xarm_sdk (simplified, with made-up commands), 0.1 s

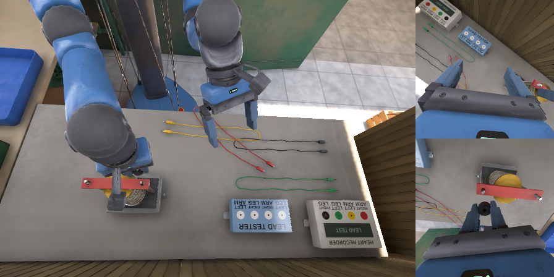R 689 -94 291, 0 0 -100, -1 -100 0, 27. L 685 140 369, 58 10 -81, 18 -98 1, 94. Camera 835 -9 780, -33 20 -92, 29 95 10
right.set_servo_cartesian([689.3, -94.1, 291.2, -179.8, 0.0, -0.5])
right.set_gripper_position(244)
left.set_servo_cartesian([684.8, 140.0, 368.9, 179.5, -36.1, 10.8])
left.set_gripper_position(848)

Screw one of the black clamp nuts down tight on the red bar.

right.set_servo_cartesian([697.6, -94.8, 290.7, -179.8, 0.0, -0.6])
right.set_gripper_position(0)
left.set_servo_cartesian([684.8, 139.9, 368.9, 179.5, -36.1, 10.8])
